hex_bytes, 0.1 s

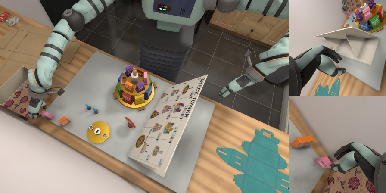R -451 723 260, -22 97 11, -41 1 -91, 25, tips 13 21 105, 20 58 105, 6 58 106. L 367 586 302, 0 100 0, 84 0 55, 25, tips 12 -21 104, 20 -58 105, 5 -58 105. Base. Camera 825, 4 90 43, 100 -4 0

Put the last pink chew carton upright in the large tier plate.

8077F38158007F27FCAF6800800800800800800800800800800800800800800800B13800800800800800800800800800800800800
